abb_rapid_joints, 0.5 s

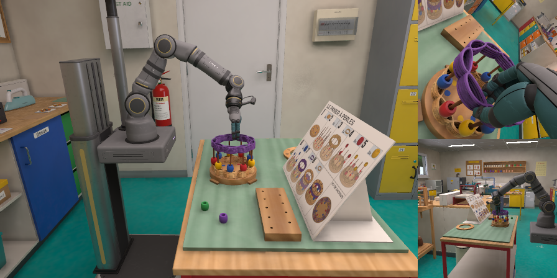R joints -13 25 -16 102 -39 63 116, 470 -126 139, 1 -7 -100, -11 -99 7, 7, tips 12 30 104, 19 51 105, 5 49 105. Torso joints 530. Base. Camera 438 -1157 495, -7 94 -33, 100 6 -3
MoveAbsJ [-12.7,25.0,-16.1,102.2,-39.5,62.7,115.8], vmax, fine, tool0;
g_MoveTo 7.2;
Set_thumb [12.5,30.1,104.2];
Set_index [19.1,51.0,104.8];
Set_middle [4.7,48.9,105.0];
Set_torso [530.0];
Set_base [0.0,0.0,0.0];

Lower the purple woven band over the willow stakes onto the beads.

MoveAbsJ [-12.9,24.1,-16.4,104.0,-39.9,62.1,116.3], vmax, fine, tool0;
g_MoveTo 0.0;
Set_thumb [12.2,40.1,100.6];
Set_index [18.9,45.5,103.0];
Set_middle [4.5,43.5,102.4];
Set_base [0.1,0.2,0.0];
